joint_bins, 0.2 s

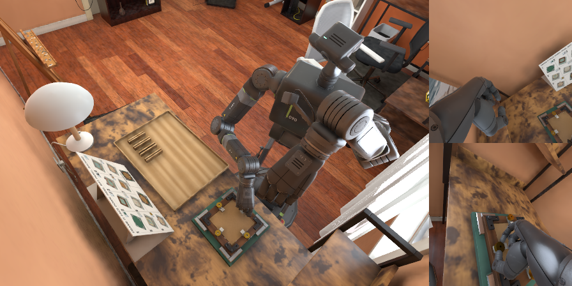R joints 22 20 -46 114 19 -77 19, 394 -23 56, 0 1 -100, 82 57 0, 10, tips 17 29 106, 18 64 109, 6 45 63, -10 42 56, -22 41 51. L joints 121 -1 -56 33 65 -98 18, 581 35 621, 0 0 -100, -97 25 0, 6, tips 17 -32 106, 18 -62 108, 6 -43 74, -10 -41 66, -22 -39 59. Torso joints 321. Base. Camera 893 35 1145, -53 -27 -81, -56 82 8

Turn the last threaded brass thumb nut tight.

119 103 124 126 64 90 192 0 128 128 128 128 128 128 128 128 128 127 129 127 128 128 128 129 127 128 127 128 128 127 15 128 128 128 128 128 128 128 128 128 128 128 128 128 128 128 127 128 128 128
